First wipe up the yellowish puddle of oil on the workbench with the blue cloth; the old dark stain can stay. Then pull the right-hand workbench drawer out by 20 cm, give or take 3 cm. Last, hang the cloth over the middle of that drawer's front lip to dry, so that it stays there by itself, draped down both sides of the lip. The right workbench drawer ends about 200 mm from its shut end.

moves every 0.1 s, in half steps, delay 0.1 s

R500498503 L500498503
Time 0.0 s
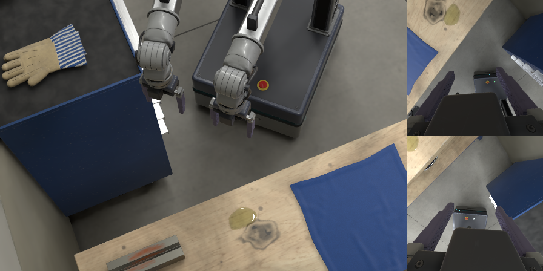C566 R452893441500600500408500539080e457830466 L495893423500600500408500539080e505830446

R503498502494504501500 L514496496496498502500
R506496502489510501500 L532496485488494506500
R510494503482514501500 L557494473479490507500
R513492503474520500500 L576490466473488509500
R515488504470522499500 L585486460469486511500
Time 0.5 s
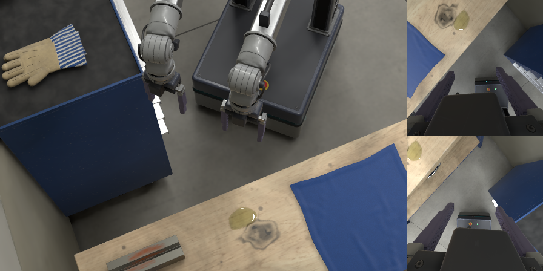C566 R454893441499600491411503546080e459830470 L503893418497599490406500534080e512830448

R515484504468522495500 L588482460467486510500
R515480504468522492500 L589478458467486510500
R513478503469522491500 L586474459467486507500
R515476504470520489500 L586470459467486507500
R515472504470520486500 L588466460467486507500
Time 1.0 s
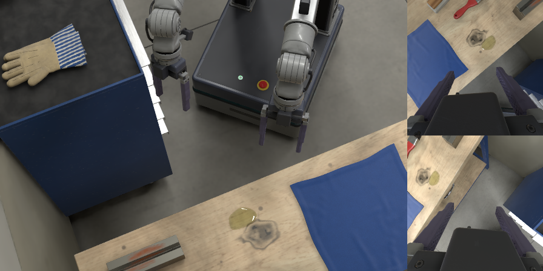C566 R458889441499593464423522560080e463830487 L526888407491592462403500522080e535830455

R515468504471518482500 L589460458465486506500
R515466504472518480500 L589458458466486504500
R513468503476514481500 L580460464470486502500
R510472503480512484500 L566464471476488501500
R506478502486508489500 L542472482482492501500
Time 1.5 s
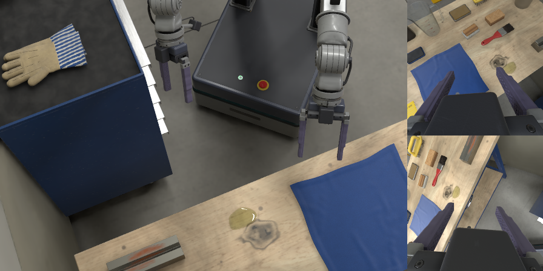C566 R462882442505582443438548562080e463830501 L548879396493577437401500510080e553830460

R503488502 L519484492
hold
hold
hold
hold
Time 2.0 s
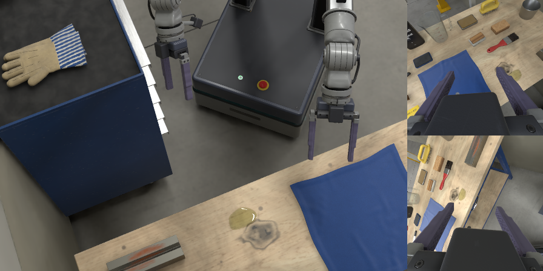C566 R462880442506579439441552561080e463830505 L552876394495573432400500508080e557830461

hold
L498498503
hold
hold
hold
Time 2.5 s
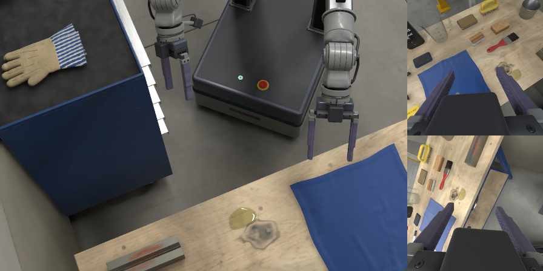C566 R462880442506579439441552561080e463830505 L552876394495574432400500508080e557830461

R499500504 L500500503
R499506504e499508502 L500506503e502508501
R499516502e499518502 L499514502e500518500
R500524500e500528500 L499524502e500528500
R500534500e500536500 L499534502e500536500
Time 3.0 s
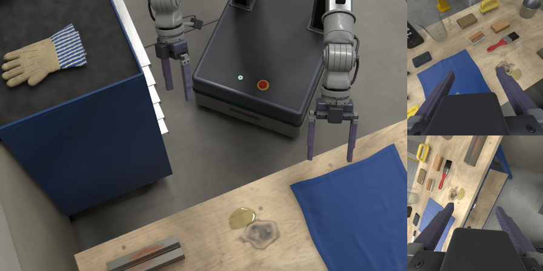C566 R462882442506579439441552561080e463832505 L552879394495573432400500508080e557832461

R500542503e500542500 L499542502e501542498
R500550503e500546497 L499550502e501546496
R499556502e501546493 L499556502e501546493
R500554500e501546493 L499554502e499546494
R499554502e500546497 L500552503e501546496
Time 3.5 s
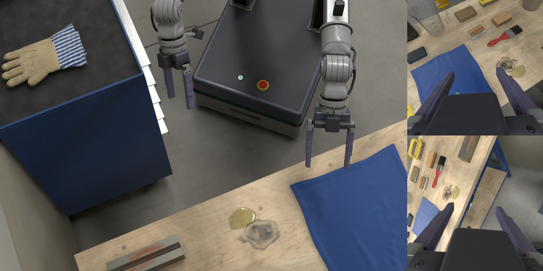C566 R462894442506580440441551562080e463843504 L551891394495575434400500508080e557843461

R500550503e500546500 L500550503e501546498
R499552502e498546499 L502552501e501546498
R499552502e498546499 L500550500e500546497
R499550502e500546500 L499550502e500546500
R500550503e500546500 L499550502e500546500
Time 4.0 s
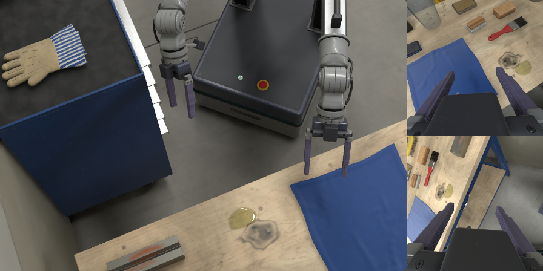C566 R462907442506580440441551562080e463855504 L552904394495575434400500508080e557855461

R500550503e500546500 L499550502e501546498
R500550500e500546497 L499550502e501546498
R500552500e500546497 L499550502e500546500
R499552502e498546499 L499550502e500546500
R500550503e500546500 L502548501e500546500
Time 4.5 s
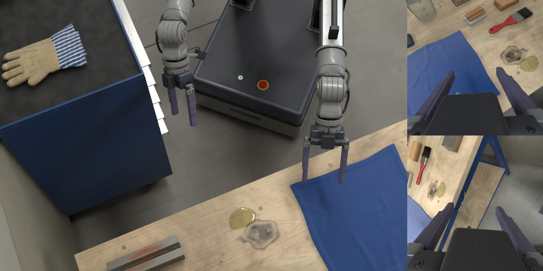C566 R462920442506580440441551562080e463868504 L551916394495575434400500508080e557868461

R499552502e500546500 L500550503e501546498
R499550502e500546500 L500550503e501546498
R499550502e500546500 L499550502e500546497
R500550503e500546500 L500548500e500546497
R502550501e501546498 L500550500e500546497
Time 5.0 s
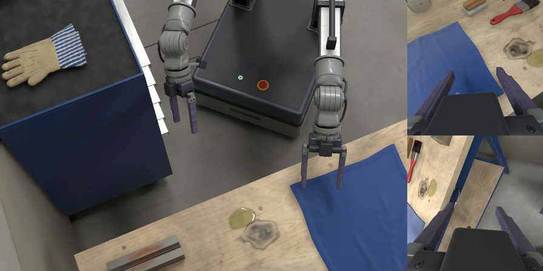C566 R462931442506580440441551562080e463880504 L552927394495575434400500508080e557880461

R500550500e500546500 L499550502e501546498
R499552502e500546497 L499552502e500546497
R499550502e498546499 L499550502e500546500
R499544502e499546504 L499544502e500546503
R499536502e499544507 L500534503e501544508
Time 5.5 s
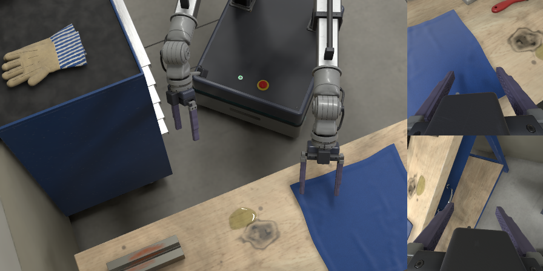C566 R462944442506580440441551562080e463893504 L551941394495575434400500508080e557893461

R499524502e499530504 L500524503e501530506
R500512500e500516503 L500512500e502516501
L500502500
hold
R500496503
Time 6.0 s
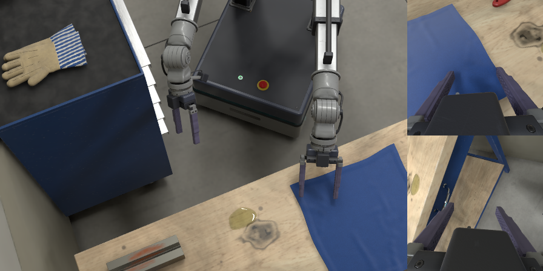C566 R462949442506579439441552561080e463900505 L552946394495574432400500508080e557900461

hold
hold
L499504502506500499500
L499512502510500500500
L499520502516500500500
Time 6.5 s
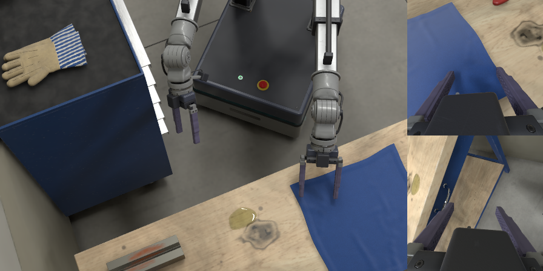C566 R462949442506579439441552561080e463900505 L552947394495575434400500508080e557900461

L502522501518500499500
L502520501517500498500
L500516503514500498500
hold
hold
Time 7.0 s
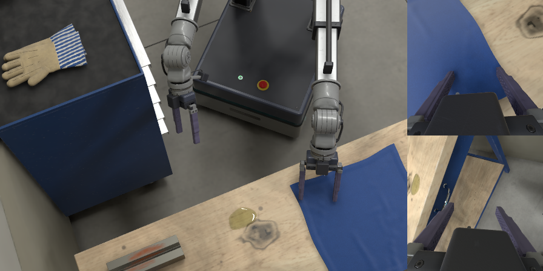C566 R462949442506579439441552561080e463900505 L552952394496583445400500508080e556900454

hold
L500500500500500500490
L500500497503500500490
L500500497503500500490
L500498497500500500500
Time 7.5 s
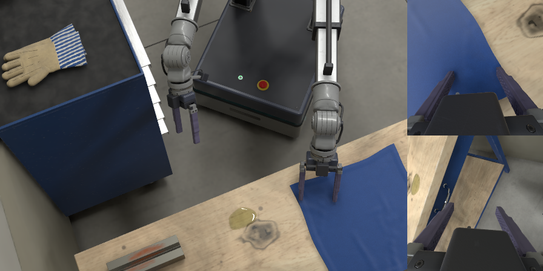C566 R462949442506579439441552561080e463900505 L552952394496584446400500508080e556900453

L500498497500500500490
L500498497500500500490
L499498494500500500490
L499498494500500500490
L499498494500500500490
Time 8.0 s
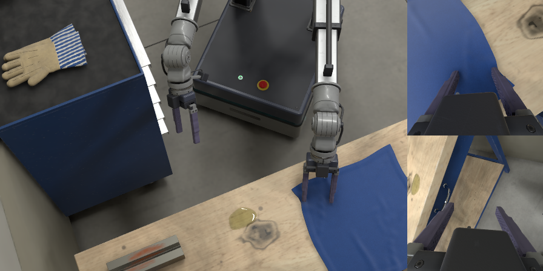C566 R462949442506579439441552561080e463900505 L552952393496584446400500508062e556900452

L500498497500500500490
L500498497500500500490
L500498497500500500490
L499498494500500500490
L499498494500500500490
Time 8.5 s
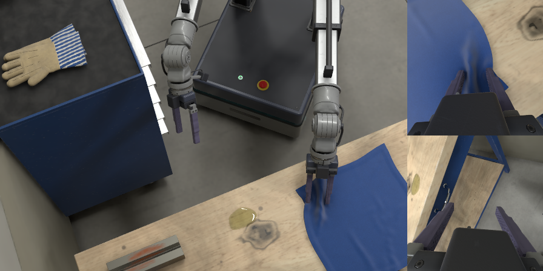C566 R462949442506579439441552561080e463900505 L552952392495584446400500508037e556900451

L500498497500500500490
L500498497500500500490
L500498497500500500490
L499498494500500500490
L500498497500500500493
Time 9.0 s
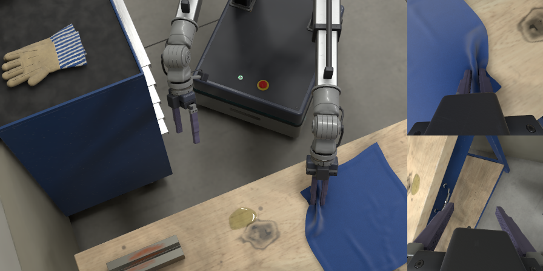C566 R462949442506579439441552561080e463900505 L552952391495584446400500508012e556900450

L497496498498500499494
L488490496493502499500
L473482492486504502500
L446476485483506502500
L421474481483510502500
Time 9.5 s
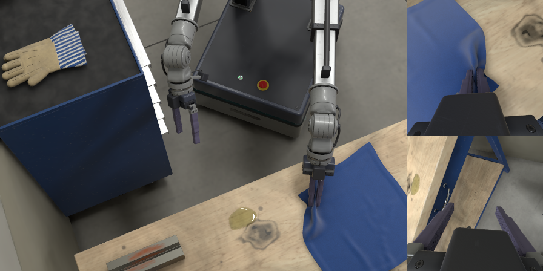C566 R462949442506579439441552561080e463900505 L548950390494581441400500510007e555900451

L402480476486514502500
L398484478490514500500
L409488479494512501500
L428490484494510501500
L461494492
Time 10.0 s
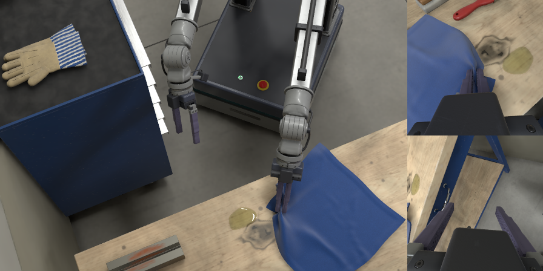C566 R462949442506579439441552561080e463900505 L524947384487575435402500520007e539900450

L484496500
hold
hold
hold
hold
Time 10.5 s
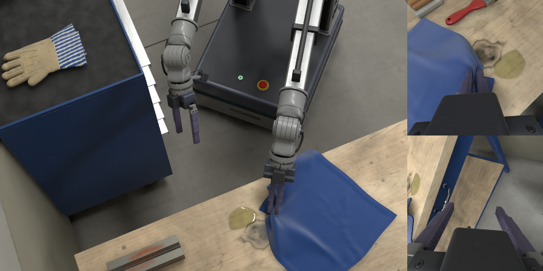C566 R462949442506579439441552561080e463900505 L520946384486574434402500522007e535900449

hold
L503498500
hold
hold
hold
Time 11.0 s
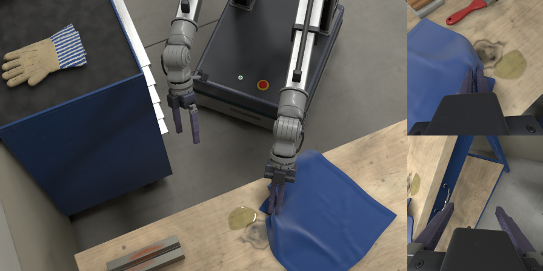C566 R462949442506579439441552561080e463900505 L521946383486574435402500522007e535900449

L478510498508504499500
L455522495515506497500
L443526491519506495500
L446524491519506495500
L457514474512506497500
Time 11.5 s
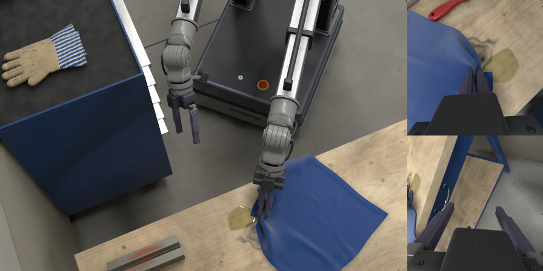C566 R462949442506579439441552561080e463900505 L512951382486581444403500525007e529900443

L467504458506504499500
L469500465
L470500486500504500500
L470500519500506500500
L470500545502506501500
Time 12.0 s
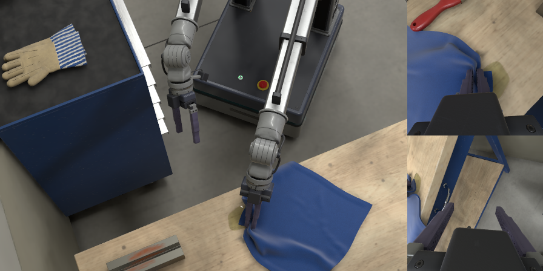C566 R462949442506579439441552561080e463900505 L504952376485583447404501528007e521900433

L468500559502506501500
L470500558502506501500
L472500539502506501500
L474500513
L474500482
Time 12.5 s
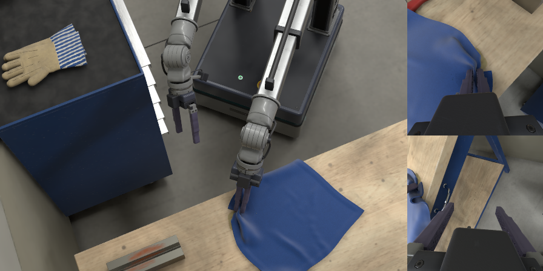C566 R462949442506579439441552561080e463900505 L497952388482583448406500533007e517900444

L474500456
L476500440500502500500
L477500441
L480500461
L480500487500502500500
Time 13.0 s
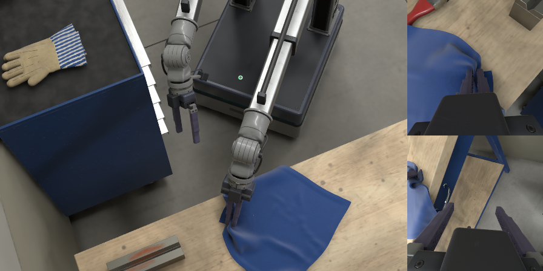C566 R462949442506579439441552561080e463900505 L491952377482584448406500534007e511900434

L478500518500504500500
L474500543500506500500
L476498560
L478498559502504501500
L479500539502504501500
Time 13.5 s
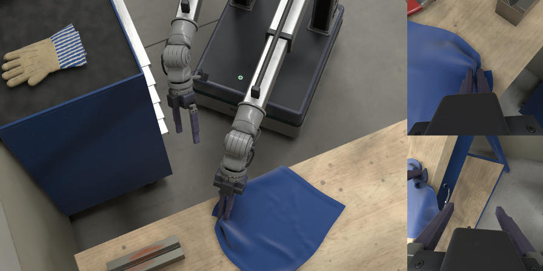C566 R462949442506579439441552561080e463900505 L486952384480583448407501536007e507900438

R500498500 L482500514502504501500
L482500481
L484500456
L486500440500500500500
L487500442
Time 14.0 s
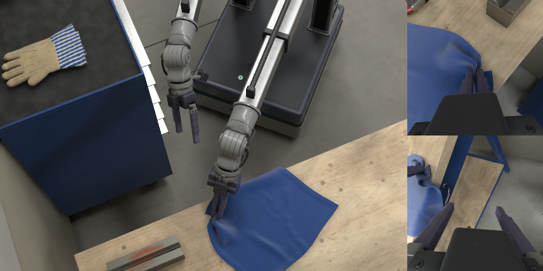C566 R462949442506579439441552561080e463900505 L481952382479584449408500538007e504900438

L488498460
L488498486
L488498518500502500500
L485500544500504500500
L486498560
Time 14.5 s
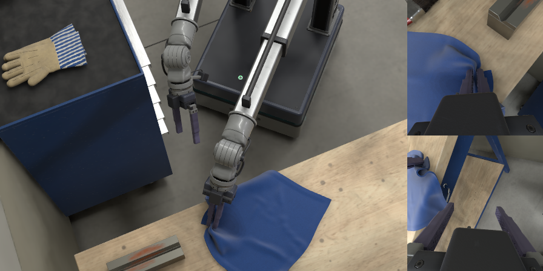C566 R462949442506579439441552561080e463900505 L478952378479583449408500539007e501900432

L487498561502504501500
L489500540
L493500512
L495500481
L493500457500500500500
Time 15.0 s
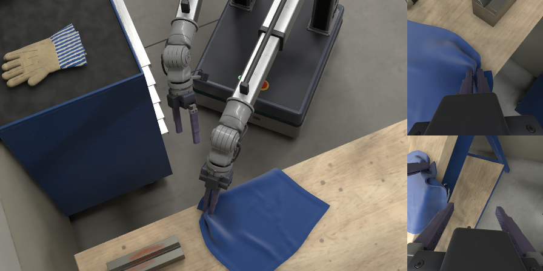C566 R462949442506579439441552561080e463900505 L476952387478584450408500540007e500900442

L497500442500498500500
L501500444
L509498476
L512498514
L518498545
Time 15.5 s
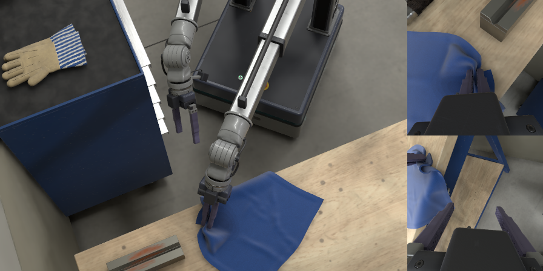C566 R462949442506579439441552561080e463900505 L475952378478584450408500540007e499900432

L522496563497500500500
L524490575493500502500
L527484582491502505500
L526482587489502507500
L527482588493502509500
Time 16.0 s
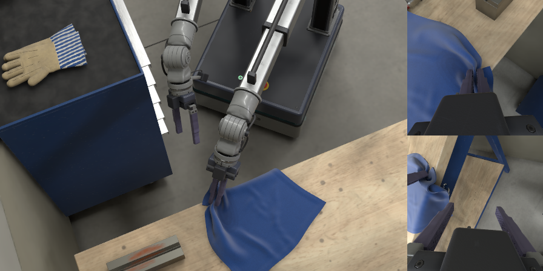C566 R462949442507579439441552561080e463900505 L481950395476580446408500540007e505900449

L527488598499500514500
L531494606505502517500
L530500613512502517500
L530502613515502517500
L529504615516502515500
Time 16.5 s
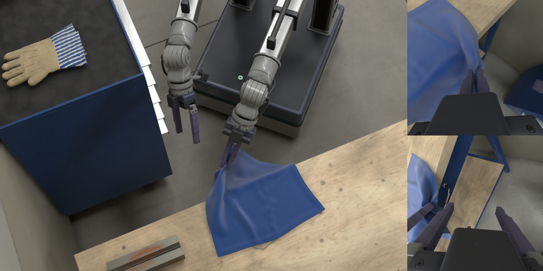C566 R462949442506579439441552561080e463900505 L489949421465578449410486541007e519900474

L530502613516504515500
L529502612517504514500
L530504613518502512500
L530504613518502512500
L532502612518502512500
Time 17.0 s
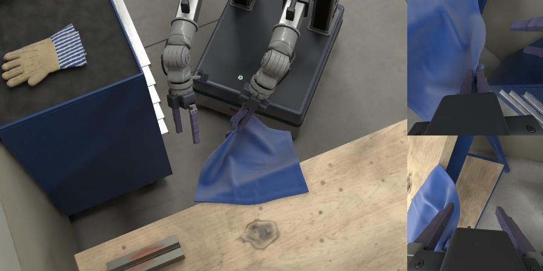C566 R462949442506579439441552561080e463900505 L497950451455580461413470539007e533900496

L532502614520502511500
L532504612519502508500
L527502595518502506500
L519502573513502506500
L511500541509500502500
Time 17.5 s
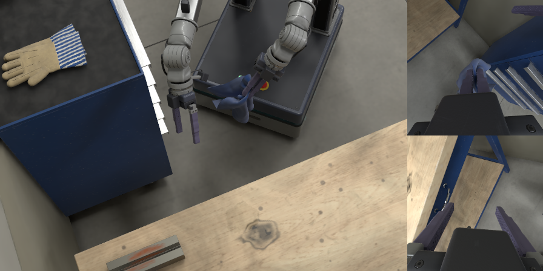C566 R462949442506579439441552561080e463900505 L506951478448582475416457535007e544900516

hold
hold
hold
hold
hold
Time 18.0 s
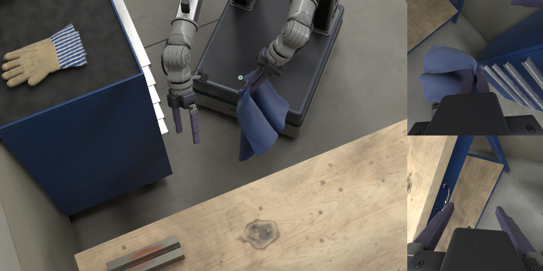C566 R462949442506579439441552561080e463900505 L506951481448582477417456533007e546900519

hold
hold
hold
hold
hold
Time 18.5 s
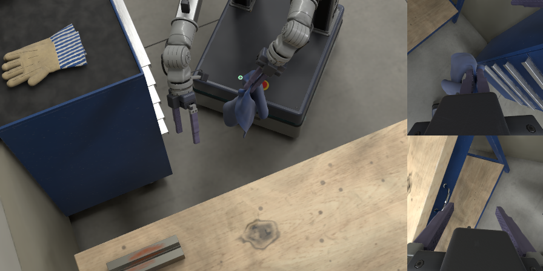C566 R462949442506579439441552561080e463900505 L506951481448582477417456533007e546900519

hold
hold
hold
hold
hold
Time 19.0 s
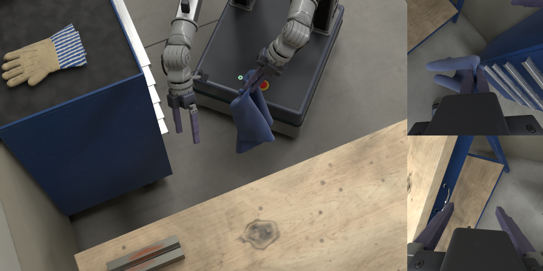C566 R462949442506579439441552561080e463900505 L506951481448582477417456533007e546900519

hold
hold
hold
hold
hold
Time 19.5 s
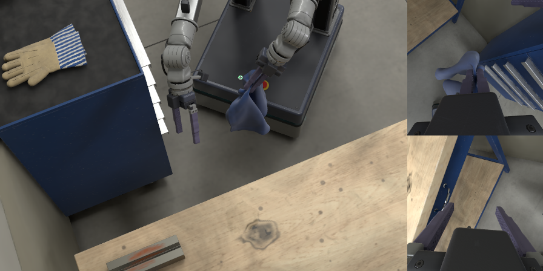C566 R462949442506579439441552561080e463900505 L506951481448582477417456533007e546900519

hold
R499500502 L502500501
R499508502e499512502 L502508501e502512501
R500522500e499524502 L499520502e502524501
R500534500e500538500 L499534502e500538500
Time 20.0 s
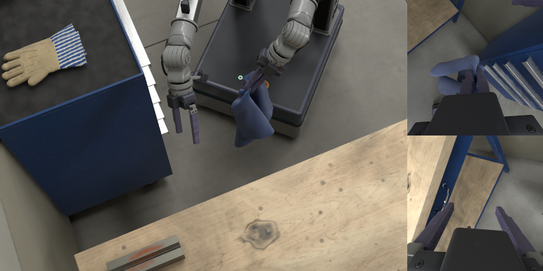C566 R462950442506579439441552561080e463900505 L507952481448582477416456533007e546900519

R500544500e501542498 L500544500e498542499
R500554500e501546496 L500554500e495546496
R502556501e501546493 L500556500e495546496
R502554501e500546497 L499554502e497546498
R499552502e500546497 L499552502e498546499
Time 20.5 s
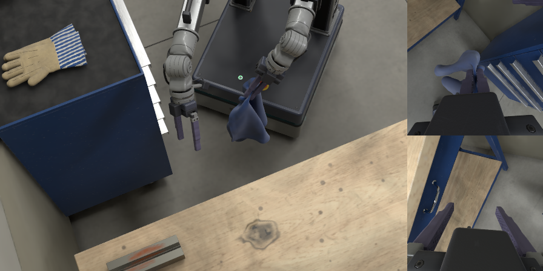C566 R462963442506580440441551562080e463911504 L507965481449583477416457533007e546911519

R499552502e498546499 L500550500e500546500
R500550500e500546500 L500550500e500546500
R500552500e500546500 L500552500e500546500
R500550500e500546500 L499550502e500546500
R499552502e500546500 L500552500e500546500
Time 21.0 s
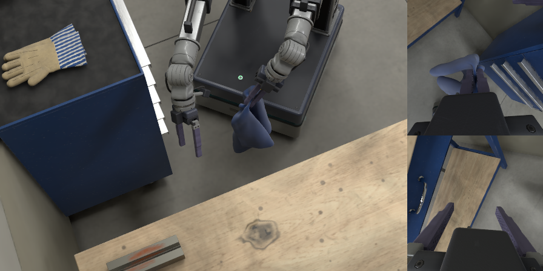C566 R462975442506580440441551562080e463924504 L506977481449583477416457533007e545924519

R499550502e500546500 L502552501e500546500
R500550500e500546500 L502550501e500546500
R502552501e501546498 L499552502e500546500
R502550501e500546500 L500550500e500546500
R500548500e499546502 L500548500e502546501
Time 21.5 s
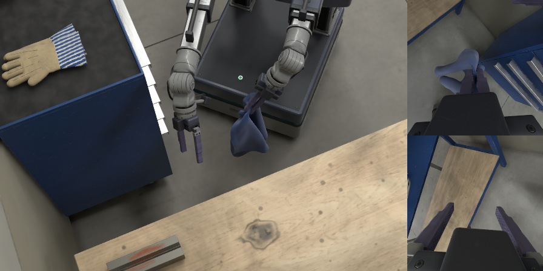C566 R462988442506580440441551562080e463936504 L506990481449583477416457533007e545936519

R500540500e498546506 L500540500e505546504
R499528502e498534506 L499528502e505534504
R499512502e499516504 Le503516502
Re500500500
hold
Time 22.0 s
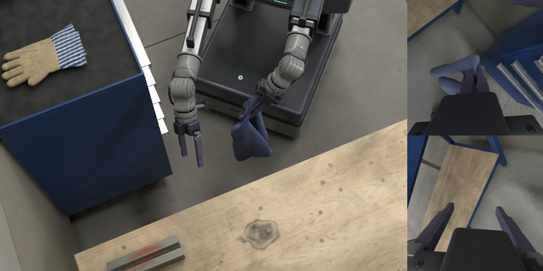C566 R462995442506579439441552561080e463946505 L506997481448582477417456533007e546946520

L500498500
hold
hold
hold
hold
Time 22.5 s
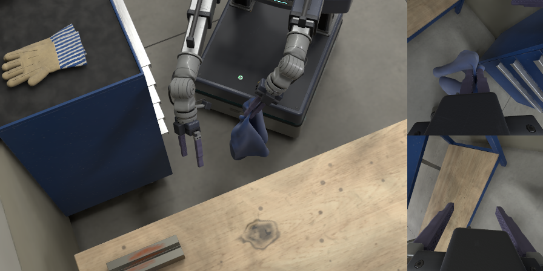C566 R462995442506579439441552561080e463946505 L506997481448582477416456533007e546946519

hold
R520488485492502494494
R540478468486504486484
R562466454480506477500
R571458446477508471474
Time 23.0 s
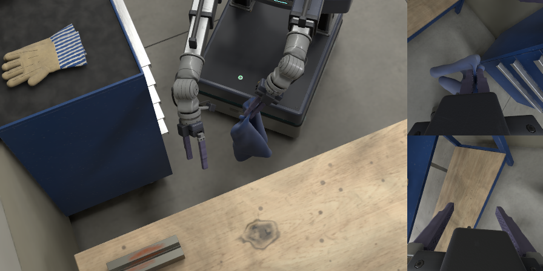C566 R467992438510575434445559559079e465946504 L506997481448582477416456533007e546946519

R576452443476506469500
R575450444478504467478
R575450444479502465500
R572448445482502465489
R570452441485500468500
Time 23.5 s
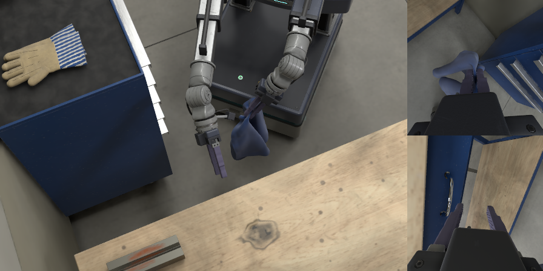C566 R487981423525556421469582548040e473946498 L506997481448582477416456533007e546946519

R564462438490500471500
R550486437498500486500
R537508437505500497500
R525520446510500503500
R518526458513500506462
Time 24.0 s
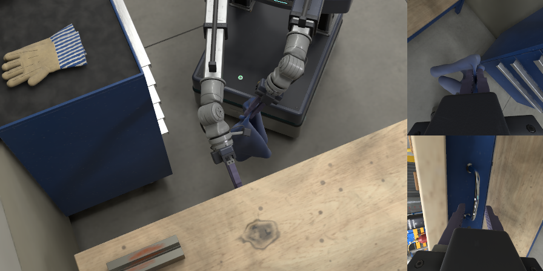C566 R500977406533550420481587546038e481946483 L506997481448582477416456533007e546946519

R514524470511500506500
R510518477509500505500
R504510488506500502500
hold
hold
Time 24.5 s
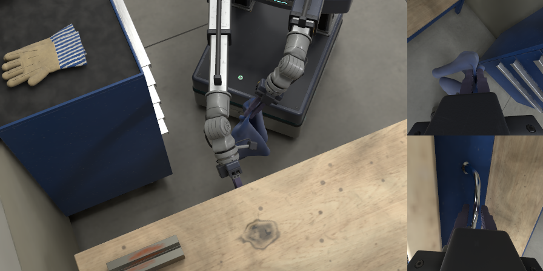C566 R503982400531558424479582553017e484946472 L506997481448582477416456533007e546946519

hold
hold
hold
hold
hold
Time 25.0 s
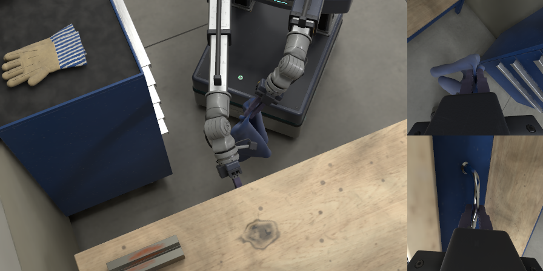C566 R503982400531558424479582554012e484946472 L506997481448582477416456533007e546946519

R500498500499498502500
hold
hold
hold
hold
